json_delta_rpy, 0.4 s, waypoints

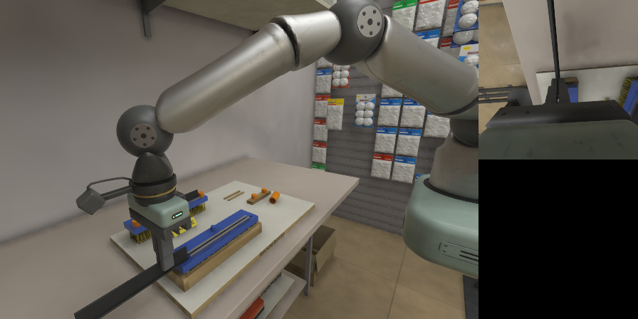R 435 554 86, 0 0 -100, 100 0 0, 2. Camera 113 712 358, 64 -72 -28, -75 -66 -4

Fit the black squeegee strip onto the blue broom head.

{"arm": {"position": {"x": 0.6, "y": -122.3, "z": -0.9}, "rotation": {"roll": 0.1, "pitch": 0.0, "yaw": 0.0}, "grip": 0.00}}
